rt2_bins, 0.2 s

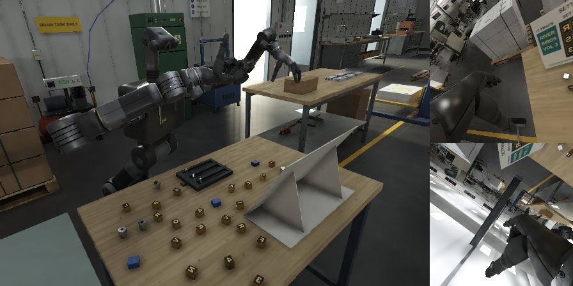R 524 -189 540, 41 49 77, 42 65 -64, 72, tips 15 -12 123, 15 106 124, 6 43 75, -10 40 67, -22 39 60. L 540 338 357, 0 0 -100, -100 1 0, 96, tips 15 12 123, 21 -106 124, 4 -106 125, -13 -107 122, -28 -104 102. Base. Camera 823 -905 612, -43 79 -42, 88 46 -4

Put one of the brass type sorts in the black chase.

0 161 69 106 202 192 109 65 128 128 128 128 128 128 128 128 128 128 128 128 128 128 128 128 128 128 128 128 128 0 128 128 128 128 128 128 128 128 128 128 128 128 128 128 128 128 128 128
